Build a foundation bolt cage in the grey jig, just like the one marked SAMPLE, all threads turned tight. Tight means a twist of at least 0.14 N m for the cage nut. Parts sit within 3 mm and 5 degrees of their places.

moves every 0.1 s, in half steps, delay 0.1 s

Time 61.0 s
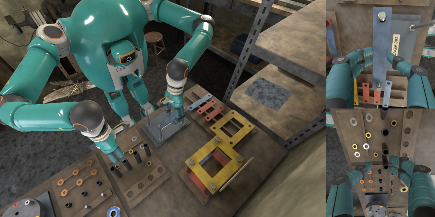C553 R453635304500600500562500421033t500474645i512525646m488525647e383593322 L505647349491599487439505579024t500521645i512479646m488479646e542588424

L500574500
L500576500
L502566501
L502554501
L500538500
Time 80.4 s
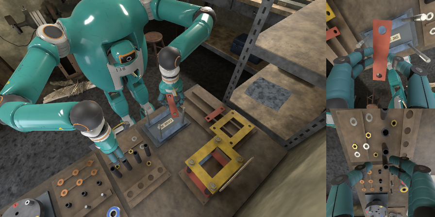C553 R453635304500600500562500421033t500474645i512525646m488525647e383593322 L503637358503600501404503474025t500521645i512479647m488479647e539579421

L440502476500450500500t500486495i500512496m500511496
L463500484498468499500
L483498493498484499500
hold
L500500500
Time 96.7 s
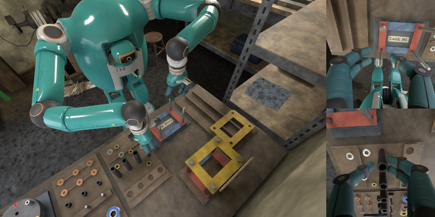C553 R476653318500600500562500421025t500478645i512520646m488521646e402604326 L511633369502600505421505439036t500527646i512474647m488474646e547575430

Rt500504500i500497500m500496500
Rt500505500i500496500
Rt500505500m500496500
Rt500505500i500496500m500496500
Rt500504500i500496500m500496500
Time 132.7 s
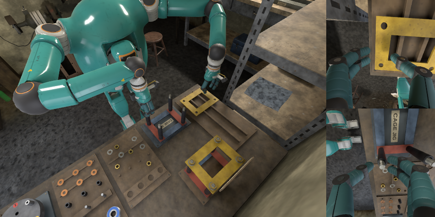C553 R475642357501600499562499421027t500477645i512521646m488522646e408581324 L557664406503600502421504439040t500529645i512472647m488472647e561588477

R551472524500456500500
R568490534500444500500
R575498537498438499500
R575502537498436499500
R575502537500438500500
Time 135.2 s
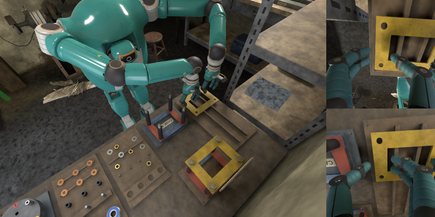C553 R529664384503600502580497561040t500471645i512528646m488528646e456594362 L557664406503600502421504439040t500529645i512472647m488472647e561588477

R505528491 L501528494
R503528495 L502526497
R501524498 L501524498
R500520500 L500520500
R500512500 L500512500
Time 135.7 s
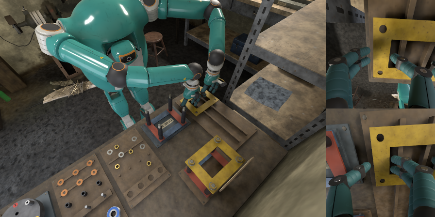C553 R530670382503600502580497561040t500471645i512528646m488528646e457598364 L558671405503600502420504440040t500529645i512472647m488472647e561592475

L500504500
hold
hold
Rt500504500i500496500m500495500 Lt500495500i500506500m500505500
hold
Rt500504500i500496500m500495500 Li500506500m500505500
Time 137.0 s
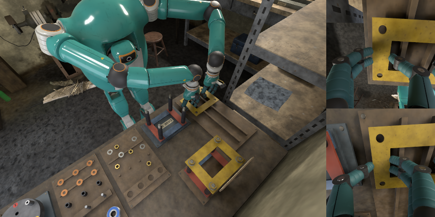C553 R530672382503600502580497561029t500479644i512524646m488524646e457599365 L558673405503600502420504440028t500524645i512478646m488478646e561592475

R499464497 L499462497
R495452497 L495452497e502470501
R490438492 L491438495
R487424490 L487424490
R485418489 L485416489
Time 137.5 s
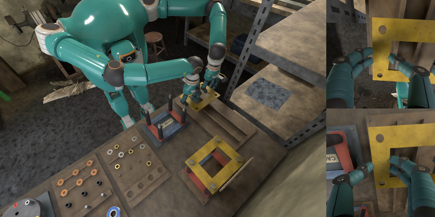C553 R529659381503600502580496560028t500479644i512524646m488524646e456594361 L556660404503600502420504440028t500524645i512479647m488479646e561587475

R484416489e488450473 L483414490
R478418486e483450470 L478418486
R469424478e476458466 L469424478501500503500
R457442467e463470456 L456442468
R445468455500498500500e449484444 L441468458
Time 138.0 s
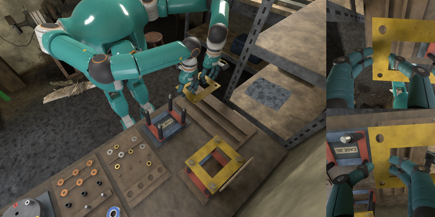C553 R522638376503600502580496561028t500478644i512524646m488524646e451582352 L550638399503600502420503440028t500524645i512479647m488478646e561578472

R435492448e440498439 L432490450
R432498446e435502441 L429498447500498500500
R431498448e433500449 L430498449
R433502449e432502453 L429502451
R433502449502498501500e430500457 L430500449
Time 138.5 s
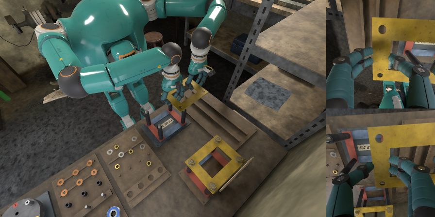C553 R504636362503600502579496561028t500478645i512523646m488524646e434580337 L532636386503600502421504439028t500524645i512478647m488478646e558579455

R431504448 L428502448
R434500450 L432500450
R440500455 L438500456500498500500
R453500465 L451500466
R468500475 L467500477
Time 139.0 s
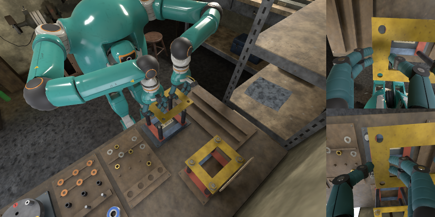C553 R486637349503600503578496562028t500478645i512523646m488524646e415580326 L514637372503600503422504438028t500523645i512478647m488478646e551580436

R483500486 L482498488
L493498496
L498498499
hold
hold
R500506500498502499500 L500508500497504501500
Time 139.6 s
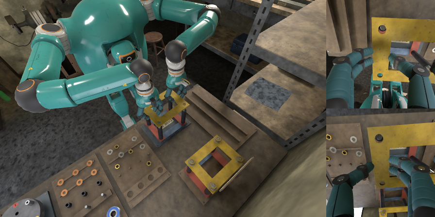C553 R483637346503600503578496562028t500478645i512523646m488524647e410581325 L511637370503600503422504438028t500523645i512478647m488478646e548581431

R499514502497504498500 L501516498496506500500
R499518502 L501518498
R500514500498502499500 L501512498
R500510500 L500510500
R499508502 L499510502
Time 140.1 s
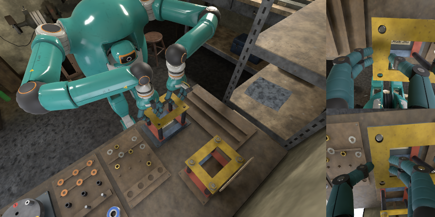C553 R483641346504600501579497561028t500478645i512523646m488524647e409582325 L511641369503600501420503440028t500523645i512478647m488478646e548583432

R499508502 L499510502
R500508500 L500508500
hold
R500500500
hold
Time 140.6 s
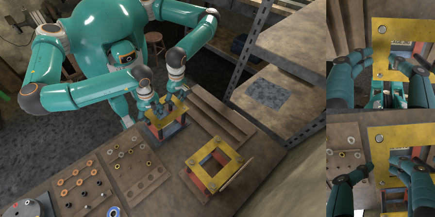C553 R483643346504600501579497561028t500478645i512523646m488524647e409584325 L511644369503600501420503440028t500523645i512478647m488478646e548584432

hold
R500504500 L499502502
R500512500t500516494i500487496m500486495 L499510502t500483494i500515495m500513496
R500512500t500506498i500496499m500495499 L498514499t500494499i500505499m500504499
R500508500t500499500i500501500m500501500 L498510499t500501500i500499500m500499500
R500504500t500498500i500502500m500502500 Lt500502500i500498500m500498500
Rt500498500i500503500m500503500 Lt500503500i500497500m500497500
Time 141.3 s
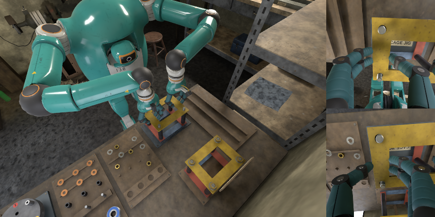C553 R483645346504600501579497561031t500476645i512524646m488524647e409585325 L511646369503600501420503440030t500525645i512477647m488477647e548585432

Rt500497500i500504500m500504500 Lt500504500i500496500m500496500
Ri500503500 Lt500504500i500495500m500496500
Rt500497500 Lt500502500
Li500498499m500498500
R500496500t500498500 L500498500
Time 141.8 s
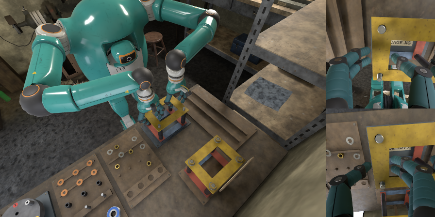C553 R483646346504600501580497561039t500473645i512528646m488529647e409585325 L511646369503600501420503440041t500530646i512471647m488472647e548586432

R500480500 L500484500
R500464500 L502468501
R497454498e497468501 L505452503500498500500
R494456494500502500500t500499500i500501500 L513446510500492500500
R495468493500516500500 L529462523500472500500
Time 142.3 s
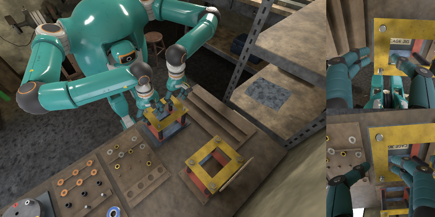C553 R483639346504600501580497561041t500471645i512528646m488529647e409581325 L511640370503600501420503440041t500530646i512471646m488471647e548582432

R493488492501530503500 L545486534499452502500
R493494492501534503500 L555496540499444502500
R493496492500536500500 L557498541499442502500
R491498491500536500500 L557500541499442502500
R490500490502536501500 L556500543499444502500
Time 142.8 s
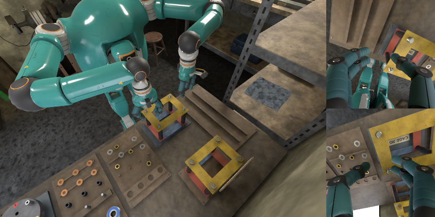C553 R481634344503600500592497539042t500470645i512529646m488529647e407579324 L523635378502600501452502412041t500530646i512471646m488471647e555579445

R489500487502536501500 L556500543499444502500
R489500487500536500500 L557500541499442502500e515488559
R488500489500536500500 L557500541499442502500
R490500490500536500500 L555500540499446502500
R491502488501536503500 L543500533499458502500
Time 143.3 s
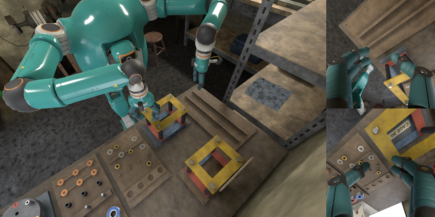C553 R478634340503600500600497505042t500470645i512529646m488529647e404578324 L539635390500600500505500400041t500530646i512471646m488471647e560577461

R489502487501536503500 L530500524500470500500
R489502487500536500500e488492498 L516500511500484500500
R488500489500536500500
R490500490500536500500
R491502488502536501500
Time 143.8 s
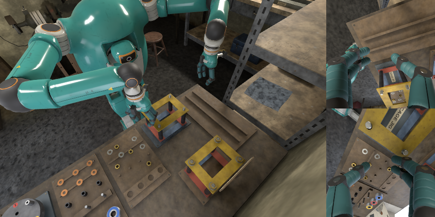C553 R475635337501600499596498471042t500470645i512529646m488529647e401577323 L546635396499600500529500404041t500530646i512471646m488471647e561577469

R492504489502536501500
R491504491500536500500
R490504490500536500500
R490504490500536500500
R492504489500536500500
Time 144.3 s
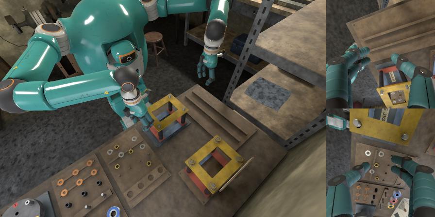C553 R472636334501600500580499440042t500470645i512529646m488529647e398578323 L546635395499600500529500404041t500530646i512471646m488471647e561577469

R492506489501534503500
R485512485501524503500
R479522479500512500500
R472540468
R468552464e465516497
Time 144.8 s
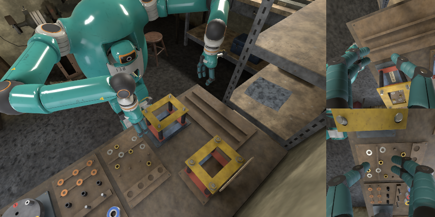C553 R469639330500600500562500422042t500470645i512529646m488529647e395579322 L546635395499600500529500404041t500530646i512471646m488471647e561577469

R474548469500500500500
R482534479
R491516491
R497504498
hold
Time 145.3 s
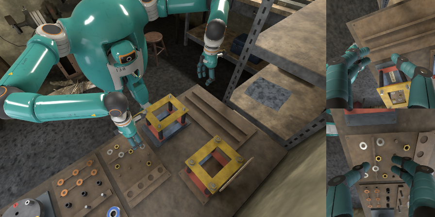C553 R463649324500600500562500421042t500470645i512529646m488529647e389583322 L546635395499600500529500404041t500530646i512471646m488471647e561577469

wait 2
Rt500493503i500506502m500507502
Rt500483504i500520503m500521503
Rt500465503i500535502m500533502
Rt500463498i500536499m500533499
Ri500523497m500524497
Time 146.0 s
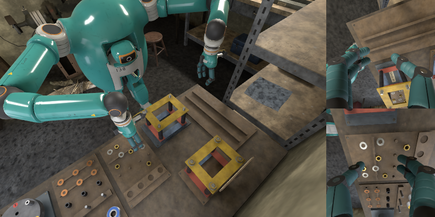C553 R463649324500600500562500421080t500452650i512548650m488548650e389583322 L546635395499600500529500404041t500530646i512471646m488471647e561577469

Rt500487496i500512497m500514497
Rm500507498
Ri500503499
Lt500501500m500499500
Lt500507502i500494502m500493502
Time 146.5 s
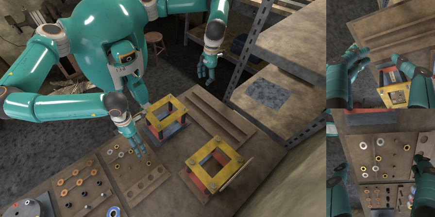C553 R463649324500600500562500421126t500425646i512573647m488574647e389583322 L546635395499600500529500404041t500530646i512471646m488471647e561577469

Lt500519504i500481504m500479504
Lt500536502i500465502m500465502
Lt500534499i500464498m500465498
Lt500526496m500475496
Li500487497
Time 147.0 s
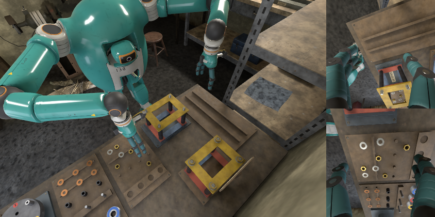C553 R463649324500600500562500421126t500424645i512573647m488574647e389583322 L546635395499600500529500404106t500562649i512439650m488439650e561577469

hold
hold
R490510497t500505500i500496500m500496500 L500500500500478500500t500496500i500504500m500503500
R479522493t500513500i500488500m500488500 L500500500500454500500t500488500i500512500m500511500
R462536486t500512500 L500500500500442500500i500511500m500511500
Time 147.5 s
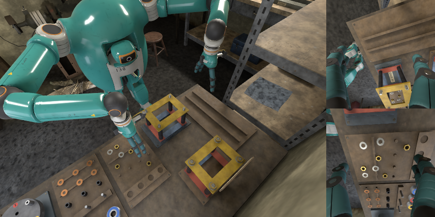C553 R462650323500600500562500421126t500426646i512572647m488573647e388583322 L546635395499600500535500406126t500574646i512427647m488427647e561577469

R451548482t500510499i500490499m500490499 L500498500500436500500t500491499i500510499m500510499
R442554481t500507499i500490499m500490499 L500498500500432500500t500493499i500510499m500510499
R444552482t500506500i500489500m500489500 L500498500502432501500t500494500i500511500m500510500e498492499
R458540486t500505500i500488500m500488500 L500500500501434503500t500494500i500512500m500511500
R474526490t500506500i500487497m500488498 L500500500499434502500t500494500i500512497m500512499
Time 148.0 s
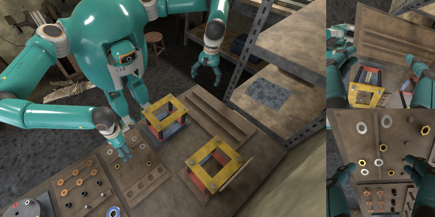C553 R449662319500600500562500421095t500442645i512554646m488554647e376588323 L546635396500600500582500443095t500558646i512446646m488445647e561576468

R486516497t500508500i500488492m500488493 L500502500500432500500t500493500i500512493m500511495
Rt500509500i500487486m500487487 L500498500500432500500t500492500i500513486m500512489
Rt500509498i500488487m500488486 L500498500500432500500t500491498i500512487m500513485
Rt500509494i500489492m500489491 L500500500500434500500t500491495i500511492m500511489
Rt500509491i500490497m500490496 L500500500500440500500t500491491i500510497m500510494
